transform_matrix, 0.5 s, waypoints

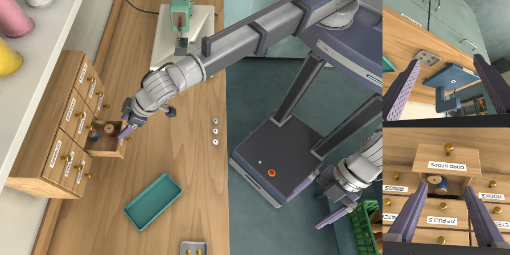R 827 -347 256, 41 -40 -82, 70 71 0, 54. L 619 171 244, 50 0 -87, 0 100 0, 80. Camera 901 51 888, -31 -35 -88, -74 67 -1
right matrix: -0.579 0.703 0.411 0.827 0.577 0.711 -0.402 -0.347 -0.575 0.005 -0.818 0.256; gripper: 0.054
left matrix: -0.867 -0.001 0.499 0.619 0.000 1.000 0.002 0.171 -0.499 0.001 -0.867 0.244; gripper: 0.080

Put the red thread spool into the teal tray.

right matrix: -0.855 0.225 0.467 0.849 0.197 0.974 -0.109 -0.389 -0.479 -0.002 -0.878 0.241; gripper: 0.042
left matrix: -0.866 -0.001 0.499 0.619 0.000 1.000 0.002 0.171 -0.499 0.001 -0.866 0.245
